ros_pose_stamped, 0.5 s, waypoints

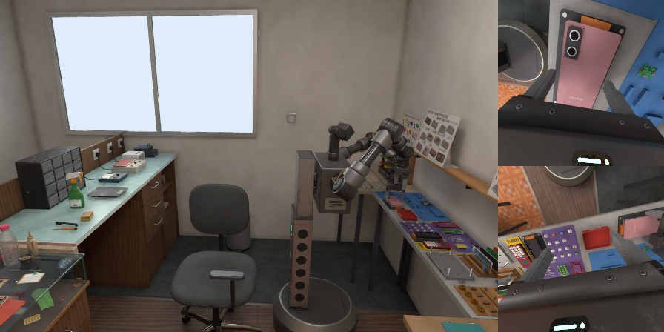R 457 11 1080, 0 0 -100, 0 100 0, 110. L 533 245 890, 0 0 -100, 100 -2 0, 88. Base. Camera -335 -1874 1754, -6 96 -29, 100 6 0
right_pose: {position: {x: 0.4569, y: 0.0110, z: 1.0800}, orientation: {x: 0.000, y: 1.000, z: 0.000, w: 0.000}}
right_gripper: {position: 0.1100}
left_pose: {position: {x: 0.5327, y: 0.2454, z: 0.8900}, orientation: {x: -0.713, y: -0.701, z: 0.000, w: 0.000}}
left_gripper: {position: 0.0880}
base: {forward: 0.0000, left: 0.0000, turn_left: 0.000}

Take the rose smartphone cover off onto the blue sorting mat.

right_pose: {position: {x: 0.4571, y: 0.0112, z: 1.0798}, orientation: {x: 0.000, y: 1.000, z: 0.000, w: 0.000}}
left_pose: {position: {x: 0.5328, y: 0.2464, z: 0.8924}, orientation: {x: -0.713, y: -0.701, z: -0.003, w: -0.002}}
left_gripper: {position: 0.0651}
base: {forward: 0.0000, left: 0.0000, turn_left: 0.001}
